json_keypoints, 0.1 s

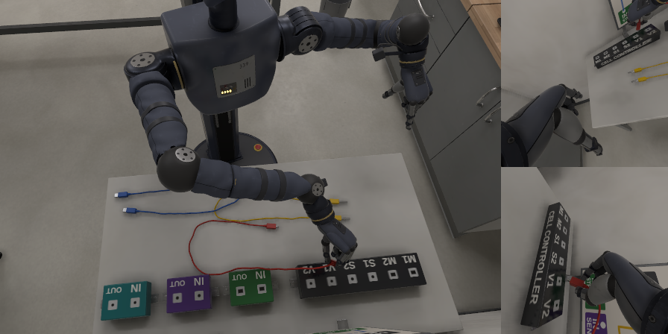R 670 54 139, 52 -34 -78, 69 70 16, 5, tips 16 32 124, 16 58 125, 6 44 65, -10 42 58, -22 41 52. L 378 399 249, 0 0 -100, -100 0 0, 72, tips 15 12 123, 15 -106 124, 6 -44 74, -10 -40 66, -21 -39 60. Base. Camera 699 -212 985, -39 18 -90, 39 92 1
{"right": {"points": [607.8, 94.9, 233.2, 661.9, 45.8, 137.2, 679.0, 63.0, 141.2], "thumb": [16.4, 31.7, 124.4], "index": [15.8, 58.3, 125.3], "middle": [6.4, 44.2, 64.9], "ring": [-9.7, 42.0, 57.7], "little": [-21.8, 41.4, 52.4]}, "left": {"points": [377.7, 399.5, 369.1, 331.8, 399.5, 249.1, 423.7, 399.5, 249.1], "thumb": [15.1, 12.3, 123.0], "index": [15.3, -105.6, 123.7], "middle": [6.3, -43.6, 74.3], "ring": [-10.0, -40.2, 66.5], "little": [-21.1, -39.3, 59.7]}, "base": [0.0, 0.0, 0.000]}

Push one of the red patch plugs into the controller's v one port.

{"right": {"points": [619.0, 105.0, 214.4, 682.6, 51.6, 127.2, 694.9, 67.2, 128.9], "thumb": [16.4, 42.7, 121.4], "index": [17.8, 47.2, 122.3], "middle": [6.4, 45.2, 63.3], "ring": [-10.6, 43.0, 56.7], "little": [-21.8, 41.4, 51.4]}, "left": {"points": [378.1, 399.2, 369.0, 332.2, 399.1, 249.0, 423.8, 399.1, 248.9], "thumb": [15.0, 12.0, 123.1], "index": [15.6, -105.7, 124.2], "middle": [6.3, -43.6, 74.2], "ring": [-10.1, -40.4, 66.7], "little": [-21.6, -39.3, 59.4]}, "base": [0.1, 0.0, 0.000]}
